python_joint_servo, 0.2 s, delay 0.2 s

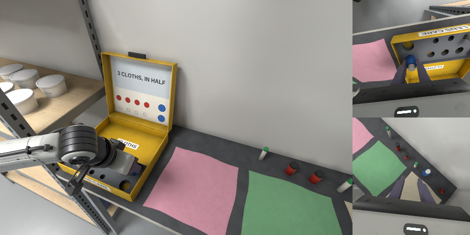R joints 131 119 -115 114 -95 84 -18, 345 -525 155, 40 12 -91, 28 -96 0, 44. L joints 68 53 -85 123 51 -71 54, 461 166 60, 39 -14 -91, 34 94 0, 32. Torso joints 374. Base. Head 3 41. Camera 154 4 551, 75 4 -66, 5 -100 0
right.servo_j([2.280, 2.072, -2.015, 1.983, -1.655, 1.464, -0.317])
right.gripper.move(0.044)
left.servo_j([1.179, 0.923, -1.492, 2.139, 0.897, -1.232, 0.948])
left.gripper.move(0.032)
torso.move(0.374)
base.move(0.000, 0.000, 0.000)
head.move(0.051, 0.720)

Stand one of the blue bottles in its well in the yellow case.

left.servo_j([1.168, 0.921, -1.496, 2.133, 0.884, -1.223, 0.949])
left.gripper.move(0.028)
head.move(0.050, 0.720)
